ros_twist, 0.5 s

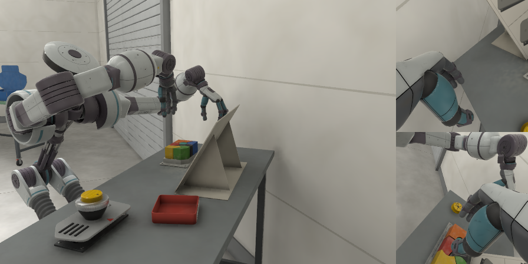R 537 208 227, -1 -1 -100, -35 94 0, 57, tips 21 19 153, 30 96 155, 6 96 155. L 581 523 153, 0 1 -100, -100 -10 0, 67, tips 21 -14 153, 30 -102 155, 6 -101 154. Base. Camera 1497 -943 474, -55 80 -22, 82 57 0

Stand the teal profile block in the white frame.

finished: true
